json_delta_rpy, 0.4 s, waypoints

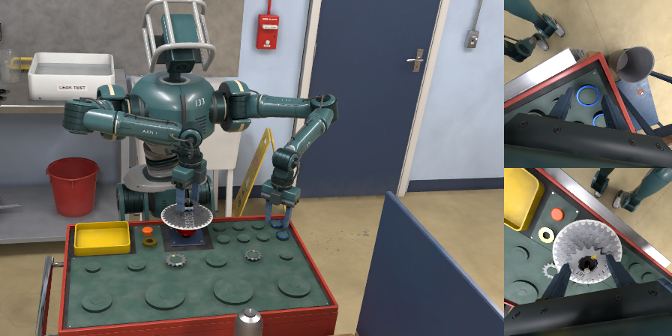R 439 -62 1079, 0 0 -100, -65 76 0, 66. L 451 226 983, 1 0 -100, 75 66 0, 51. Base. Camera 1816 -495 1898, -82 37 -43, 37 92 9

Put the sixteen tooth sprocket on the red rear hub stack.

{"right": {"position": {"x": 1.4, "y": -2.7, "z": -1.1}, "rotation": {"roll": 0.0, "pitch": 0.1, "yaw": 0.1}, "grip": 0.51}, "left": {"position": {"x": 0.0, "y": -0.1, "z": 0.2}}, "base": {"forward": 0.1, "left": -0.1, "turn_left": 0.0}}
